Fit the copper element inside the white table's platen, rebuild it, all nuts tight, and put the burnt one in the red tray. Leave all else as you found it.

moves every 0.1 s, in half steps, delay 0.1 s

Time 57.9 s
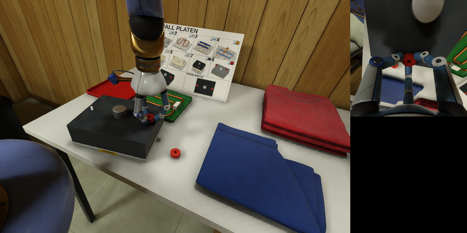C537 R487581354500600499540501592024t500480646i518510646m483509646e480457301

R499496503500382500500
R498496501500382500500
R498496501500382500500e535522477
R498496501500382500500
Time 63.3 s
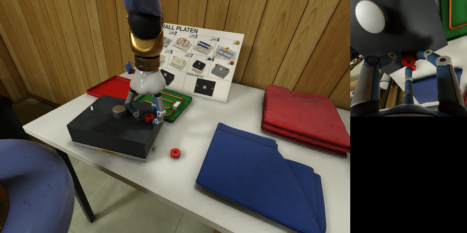C537 R487580355500600500599500512040t500472646i525514647m476514646e473454305

R500500500500618500500
R500500500500618500500
R500498500500616500500
R499500498500616500500e473496517
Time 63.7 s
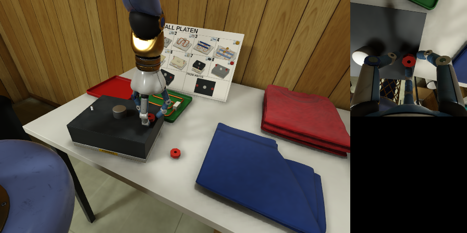C537 R487580355499600500572500431040t500472646i525514647m476514646e466453309

R500500500500616500500
R500500500500618500500
R500500500500592500500
R500500500500544500500
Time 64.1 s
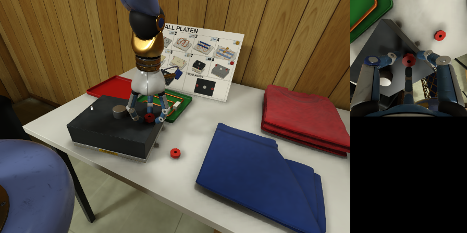C537 R487580355499600500493500400040t500472646i525514647m476514646e460453312

hold
hold
hold
hold
hold
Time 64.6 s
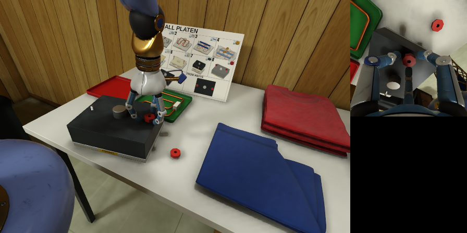C537 R487580355500600500474500404040t500472646i525514647m476514646e458453313

R499500498
hold
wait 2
Rt500505500i496498500m504498500
hold
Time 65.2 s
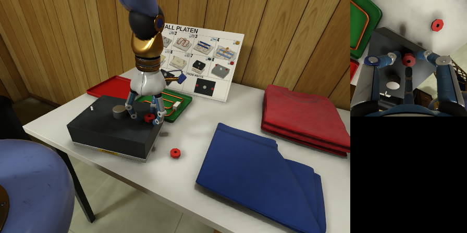C537 R487580355500600500474500403040t500472646i525514647m476514646e458453313

Rt500505500i496498500
Rt500505500i496497500m504498500
Rt500505500i496497500m503498500
Rt500500499i495497500m503497500
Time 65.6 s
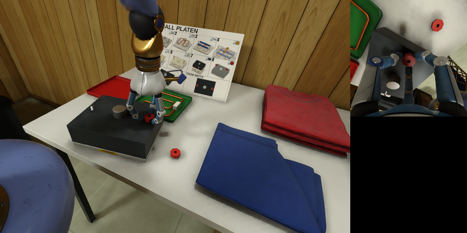C537 R487580355500600500474500403030t500478647i521512647m480512646e458453313

Rt500499499i500500499m504497500
Rt500502499i498499499m500499500
Rt500509498i491495496m506497497
Rt500513496i485491493m512494494
R498500501500474500500t500512495i485491492m513493493
R498500501499428498500i485491493
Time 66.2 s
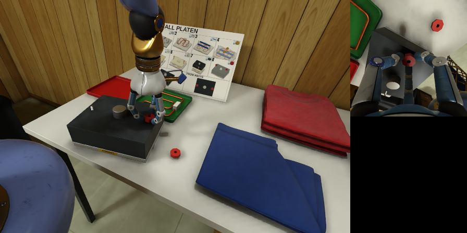C537 R487580355500600500476500403026t500480647i519511647m483510646e458453313

R498500501499394498500t500512495i484490492m512492493
R498498501500382500500t500513494i483489491m514491492
R499498498500382500500t500514494i481487490m516490491
R497498499500382500500t500515493i480487489m517489490e534502478
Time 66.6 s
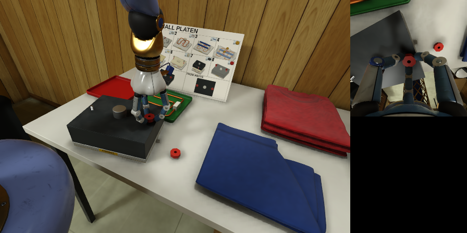C537 R487580355500600500550500414025t500480646i519512647m483511646e462453311

R497498499500382500500
R499498498500382500500
R497498499498382501500
R499498498498384501500
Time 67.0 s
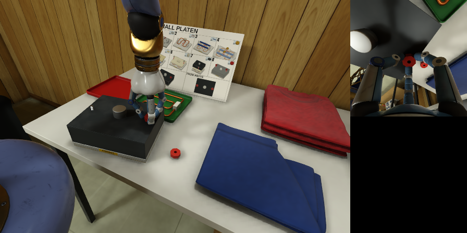C537 R487580355500600500599500484025t500481646i518512647m483511646e469453307

R499498498500384500500e534508478
R499498498500382500500
R499498498500382500500t500514494i482486489m519490490
R499498498499382498500e534514478
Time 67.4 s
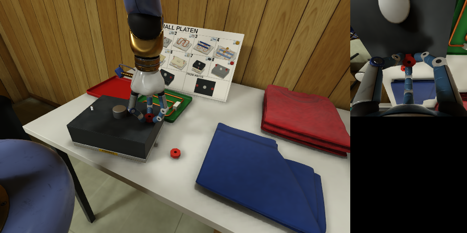C537 R487580355500600500575500566025t500481646i518512647m482510646e476455303

R499498498499382498500
R500498500498382501500
R500500500498382501500
R500500500500384500500e538520478
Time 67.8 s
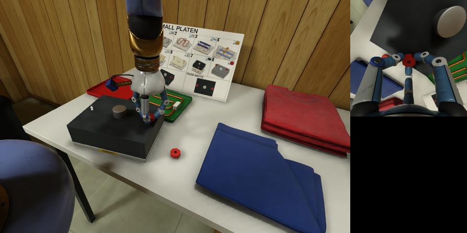C537 R487580354500600500497500600025t500481646i518511646m482510646e483458298

R500498500500384500500
R500498500499382498500
R498500501499382498500e535528480
R498500501498382501500
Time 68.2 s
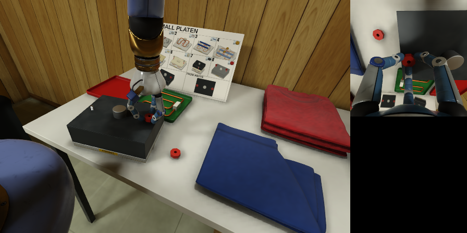C537 R487580355501600500421501561025t500480647i518511646m482510646e490463294

R500498500498382501500
R498498501500382500500
R498500501500382500500e533532481
R498500501500382500500
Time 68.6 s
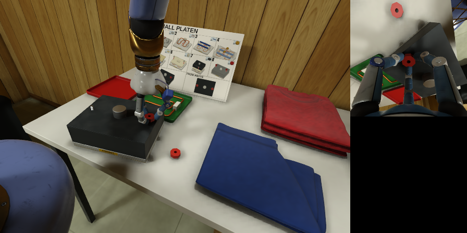C537 R487580355500600500402500478025t500480647i518510646m482510646e498469289

R498498501500384500500
R498498501499384498500e527534486
R498498501499382498500
R498498501498382501500
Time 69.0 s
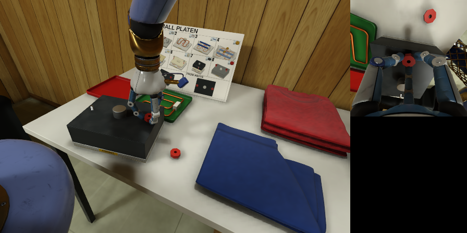C537 R487580355500600500464500407025t500480647i519510646m483510646e505478285

R498498501498408501500
R498500501500454500500e509516495
hold
hold
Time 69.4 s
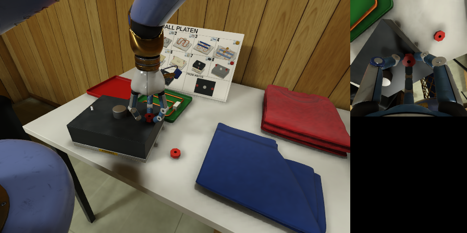C537 R487580355500600500506500400025t500480647i519511647m483511646e507481284

hold
Rt500508497i490493496m510495496
Rt500499500i499500500m500499500
Ri501500500m499500500
Rt500498500i501500500m499501500
Rt500498499i501500499m498501499
Rt500497499i502501499
Rt500494500i505503499m494503500
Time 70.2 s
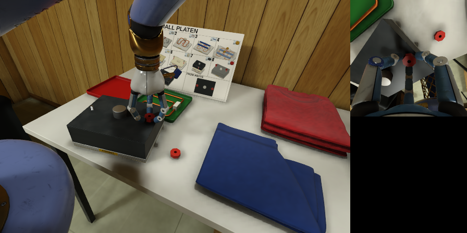C537 R487580355500600500506500400030t500478646i521512647m481512646e507481284

Rm495502501
Ri502501500
hold
R500498500500526500500
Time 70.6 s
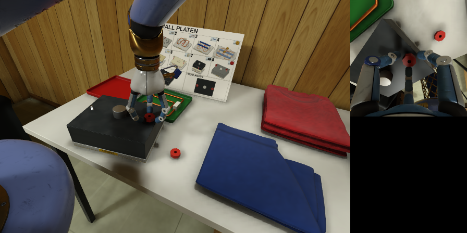C537 R487580355500600500506500400040t500472647i525515646m476514647e507481284

R500498500500572500500
R500500500500606500500e482472509
R500500500501616502500
R502500499503618501500
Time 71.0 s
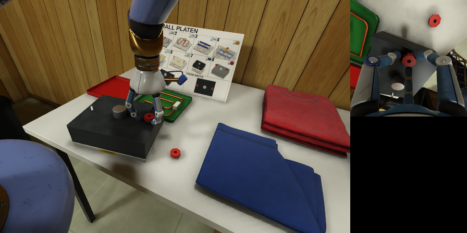C537 R487580355500600500451500413040t500472647i525514646m476514647e505478286

R500498500502618499500e475468513
R497498499500618500500
R499500498501618502500
R500500500501618502500
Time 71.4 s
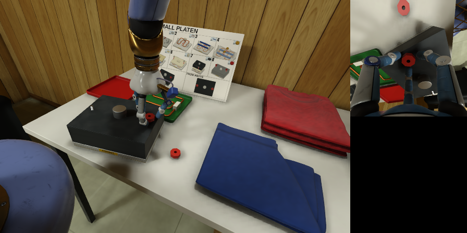C537 R487580355500600500402500483040t500472647i525514646m476514647e499471288

R500498500500616500500
R500498500500616500500e469476518
R500500500501618502500
R502500499501618502500
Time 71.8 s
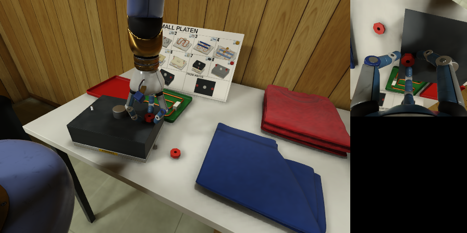C537 R487580355500600500424500565040t500472647i525514646m476514647e492464293

R500498500500618500500
R500498500500616500500
R500500500500616500500e472484519
R500500500501618502500
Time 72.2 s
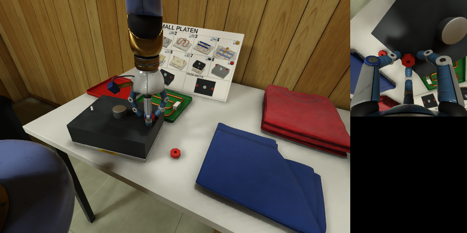C537 R487580355501600500501500600040t500472647i525514646m476514647e484459297

R500500500501618502500
R500498500502616499500
R500498500500616500500
R500500500500618500500
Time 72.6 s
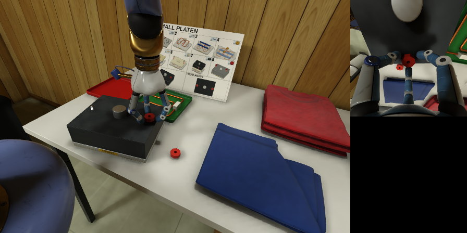C537 R487580355500600500578500563040t500472647i525514646m476514647e477456302

R502500499500618500500e473492517
R500498500502616499500
R499500498500616500500
R499500498501618502500
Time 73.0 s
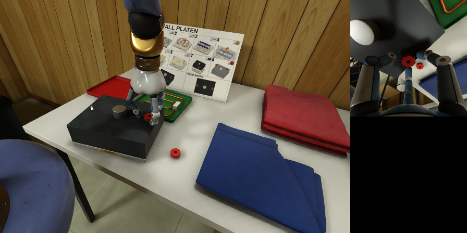C537 R487580355500600500598500480040t500472647i525514646m476514647e471454306

R500500500502618499500
R500498500500616500500e473496517
R498500501500616500500
R500500500500616500500
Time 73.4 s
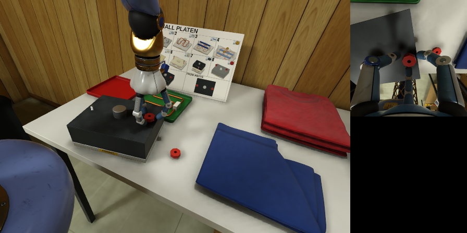C537 R487580355499600500547500412040t500472647i525514646m476514647e464453309

R500500500500618500500
R500500500500592500500
R500500500500544500500
hold
